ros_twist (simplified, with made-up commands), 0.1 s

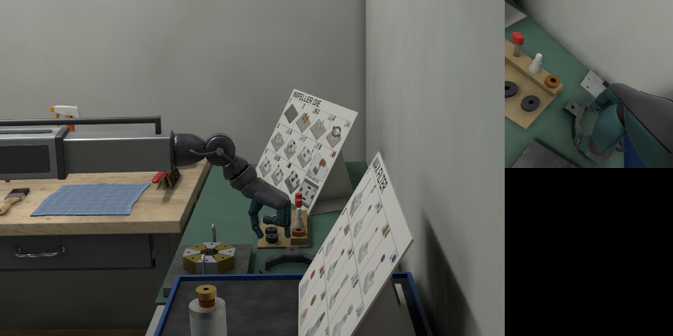R 744 -390 972, -1 -2 -100, 80 -60 0, 26, tips 15 17 122, 15 78 123, 6 36 86, -8 32 78, -18 32 70. Base. Camera -108 -1662 1573, 51 81 -28, 84 -54 -4

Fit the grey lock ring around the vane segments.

twist: {linear: {x: 0.108, y: -0.008, z: -0.072}, angular: {x: 0.00, y: 0.00, z: 0.00}}
gripper: {position: 0.025}
thumb: {thumb_x: 0.000, thumb_y: 0.000, thumb_z: 0.000}
index: {index_x: 0.000, index_y: 0.000, index_z: 0.000}
middle: {middle_x: 0.000, middle_y: 0.000, middle_z: 0.000}
ring: {ring_x: 0.000, ring_y: 0.000, ring_z: 0.000}
little: {little_x: 0.000, little_y: 0.000, little_z: 0.000}
cmd_vel: {linear: {x: 0.000, y: 0.000}, angular: {z: 0.00}}
